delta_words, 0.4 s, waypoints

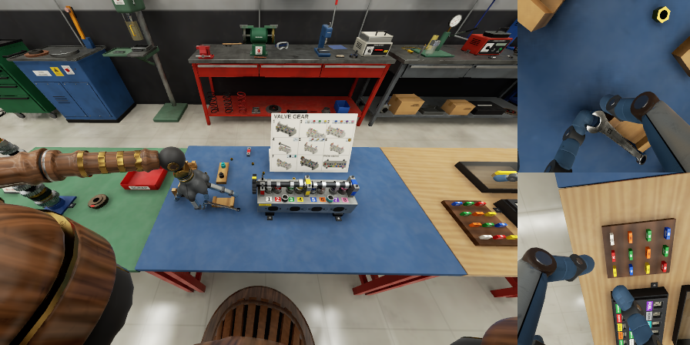R 863 445 241, 0 100 0, 79 0 61, 39, tips 0 -29 179, 145 0 158, 0 29 178, -140 0 163. L -245 674 440, 15 98 10, 1 -10 99, 17, tips 0 7 177, 140 0 163, 4 -30 181, -146 0 157. Base. Head 10 48. Camera 703, 0 75 66, 100 0 0

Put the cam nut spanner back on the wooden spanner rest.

R right 0 tipaway 0 close 1t500500500i500500500m500500500r494500494 L down 2 away 4 ccw 2 tipleft 2t500500500i500500500m500500500r501500501 B500500500
